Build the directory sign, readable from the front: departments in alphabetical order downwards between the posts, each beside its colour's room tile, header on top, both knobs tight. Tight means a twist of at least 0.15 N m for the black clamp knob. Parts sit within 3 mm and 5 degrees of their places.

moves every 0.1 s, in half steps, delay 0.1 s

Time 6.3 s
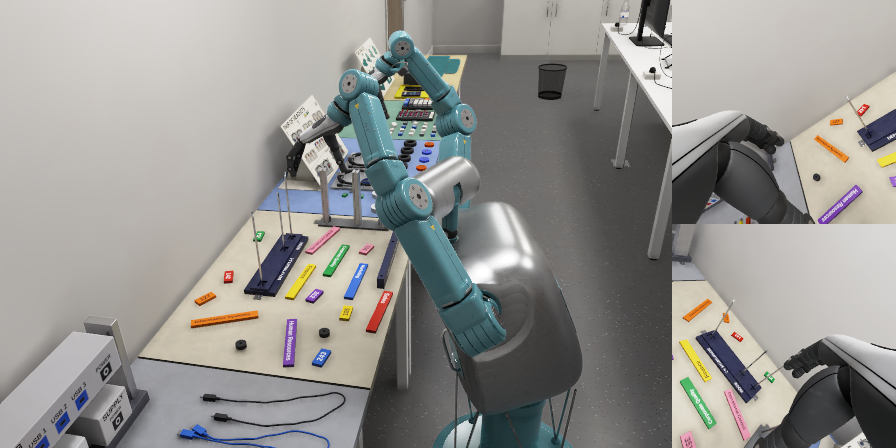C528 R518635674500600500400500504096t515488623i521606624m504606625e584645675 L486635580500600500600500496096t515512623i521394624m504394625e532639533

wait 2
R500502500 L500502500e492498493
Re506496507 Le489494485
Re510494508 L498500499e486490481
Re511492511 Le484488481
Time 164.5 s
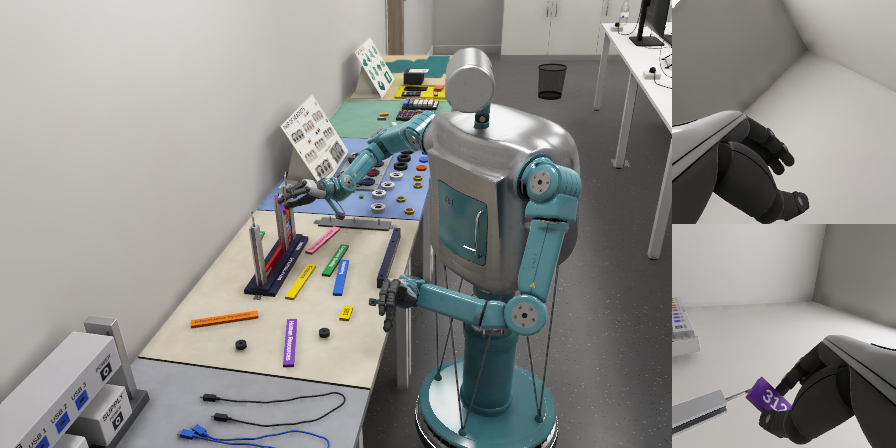C528 R455686643408525469498418442012t517528624i516564625m507545563e535680734 L520694510474517405506598517032t514477625i521430625m504430625e601713531

R501488552474528511500e539544488
R503490553474528511500e538544485
R505492553474528511500e537542482
R504494555474528511500
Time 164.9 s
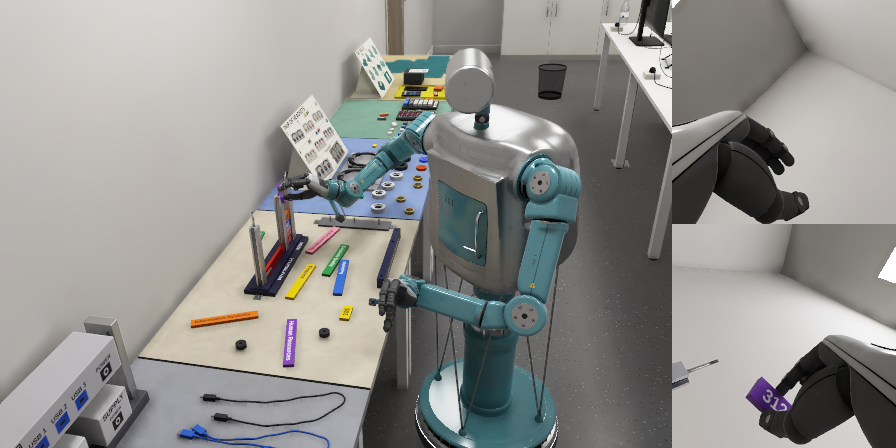C528 R455683655402513485494409460012t517528624i516564625m507545563e544689732 L520694510474517405506598517032t514477625i521430625m504430625e601713531

R506498556474528511500
R508502557475528509500
R512506556475528509500
R511512558474528511500t500521494i502480493
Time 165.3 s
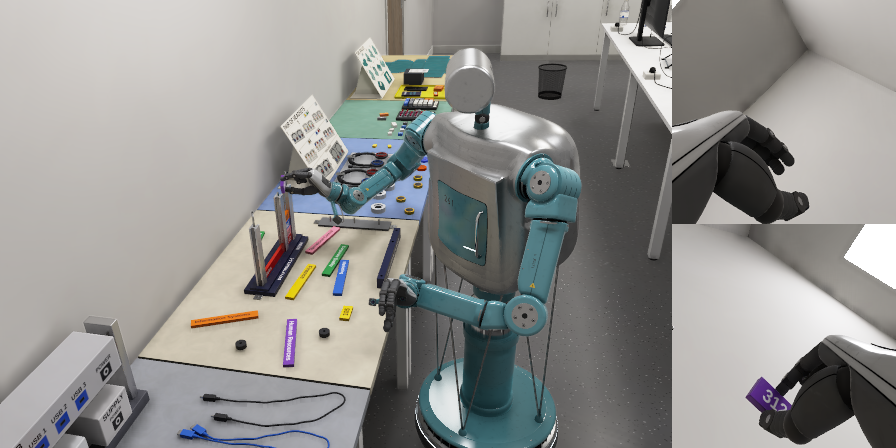C528 R456682667400504503495402479012t517528624i516564625m507545563e551697728 L520694510474517405506598517032t514477625i521430625m504430625e601713531

R512528556475528509500
R509538549479524509500
R491532533487514506500
R473520519495506502500
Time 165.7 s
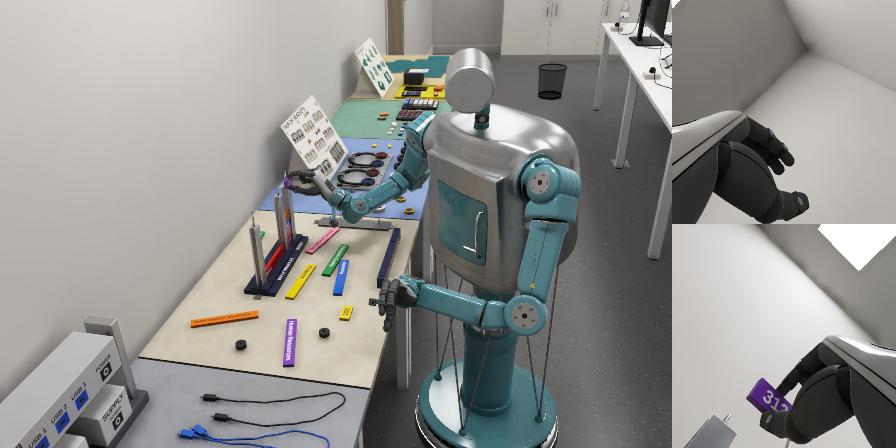C528 R458687680403499522500400497012t516528625i515564625m507545562e557705721 L520694510474517405506598517032t514477625i521430625m504430625e601713531

R468510509
R474506505
R486504503
hold
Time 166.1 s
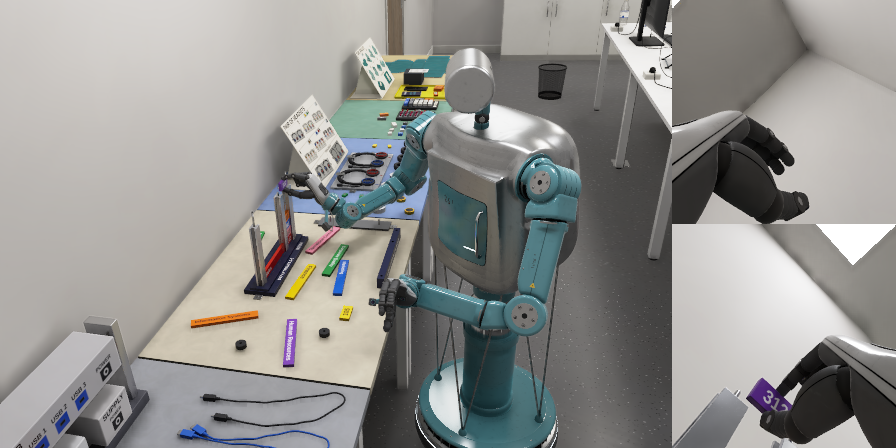C528 R453690683403499525501400500012t516528625i515564625m507545562e554707719 L520694510474517405506598517032t514477625i521430625m504430625e601713531

R500500500
hold
hold
R501502498503500499500
R500506496505502498500
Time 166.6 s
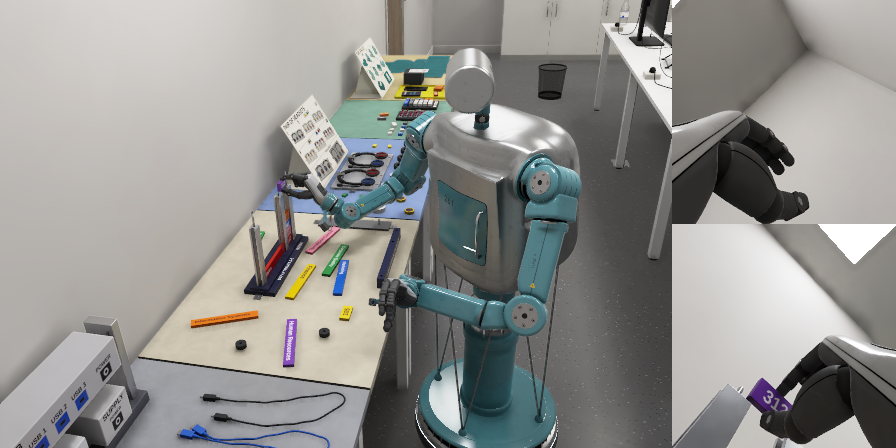C528 R452690683403499525501400499012t516528625i515564625m507545562e554707719 L520694510474517405506598517032t514477625i521430625m504430625e601713531

R500508496
R500510500502500501500
R502510501
R500510500
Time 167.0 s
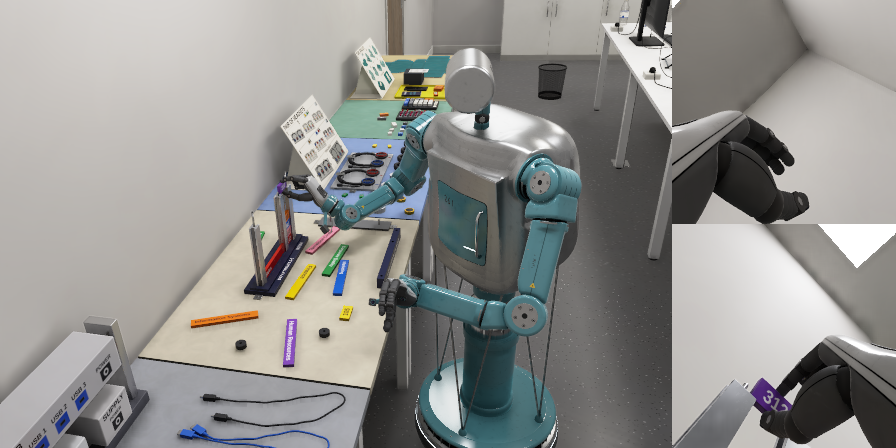C528 R452692683403499525501400497012t516528625i515564625m507545562e554707718 L520694510474517405506598517032t514477625i521430625m504430625e601713531

R500510500
R500510500
hold
hold
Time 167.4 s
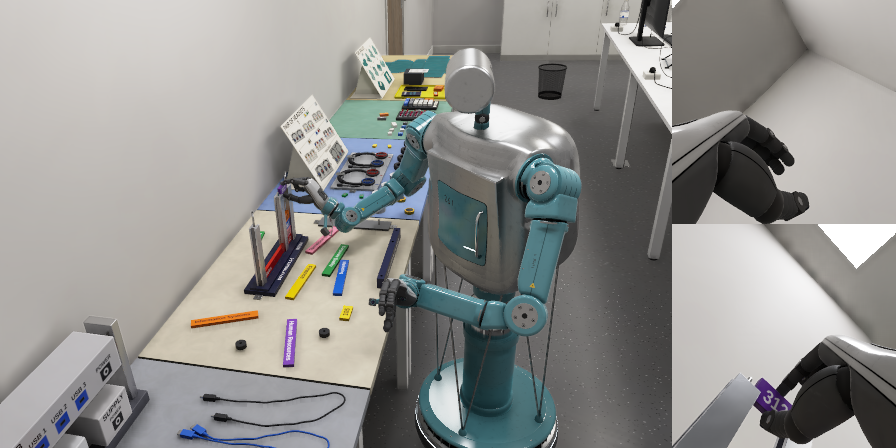C528 R452694683403499525501400497012t516528625i515564625m507545562e554707718 L520694510474517405506598517032t514477625i521430625m504430625e601713531

hold
R500514500
R500530500t500521493
R500544500
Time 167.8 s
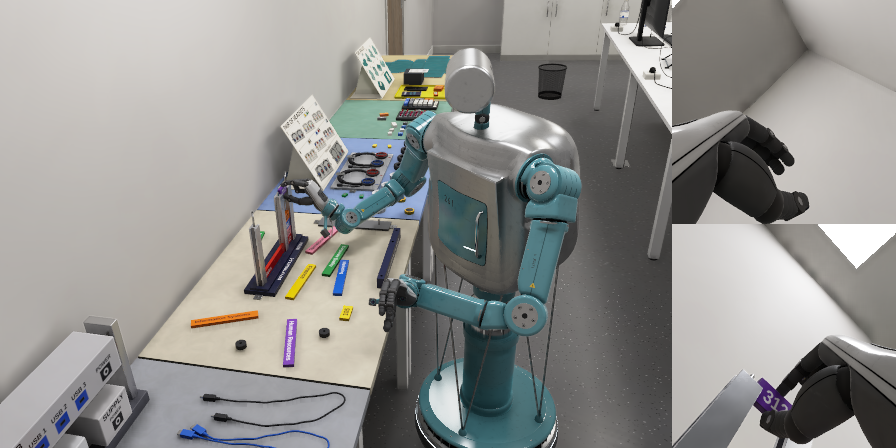C528 R452696683403499525501400497012t516528625i515564625m507545562e554707718 L520694510474517405506598517032t514477625i521430625m504430625e601713531

R500552500
R500548500500500496500
R500536500498500493500
R500520500
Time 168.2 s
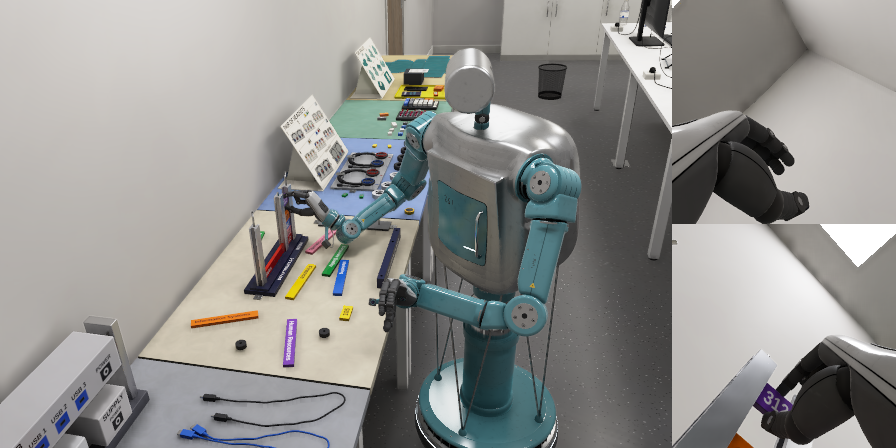C528 R452706683403500525499400497011t515528624i515564625m507545562e553709715 L520694510474517405506598517032t514477625i521430625m504430625e601713531

hold
hold
hold
R500502500t501511497i502490497
R500504500t500501500i500499500
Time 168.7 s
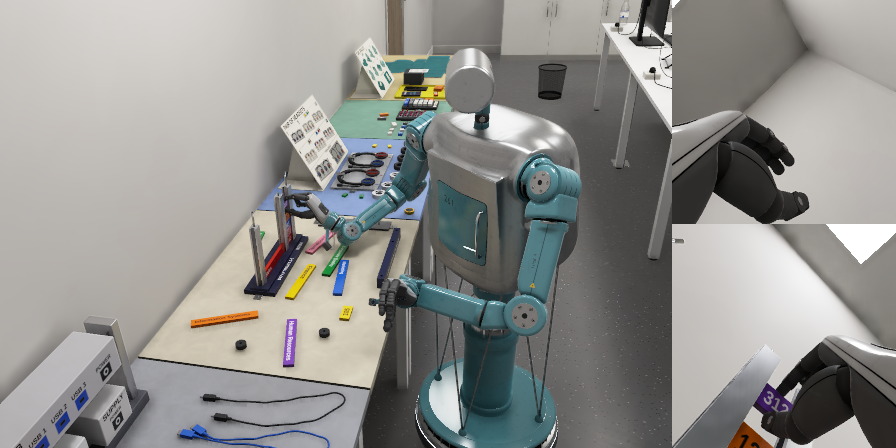C528 R452707683403502525498400498012t515528624i515564625m507545562e554710714 L520694510474517405506598517032t514477625i521430625m504430625e601713531

Rt500499500i500501500
Rt500498500i500501500
R504502500499500497500t500498500i500502500
R510502497t500498500i500502500
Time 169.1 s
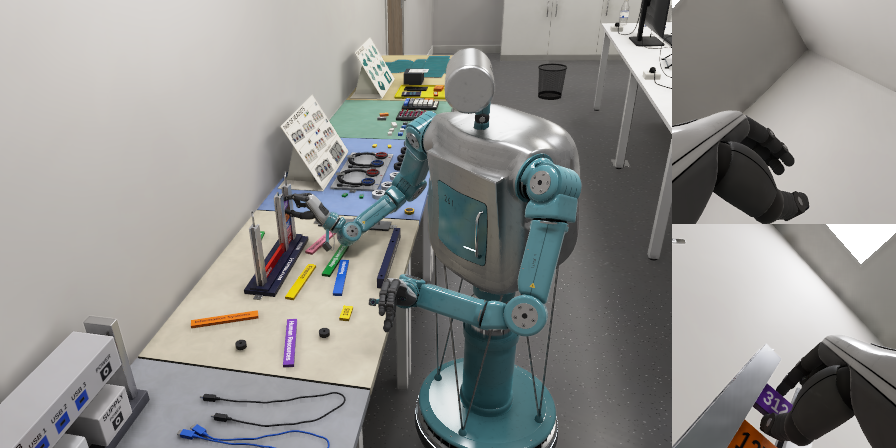C528 R452708683403502525498400498015t514525625i515567626m507545562e554710714 L520694510474517405506598517032t514477625i521430625m504430625e601713531

R512502496499500497500t500497500i500503500
R517500496499500497500
R531494493
R547486489t501500500m500499505
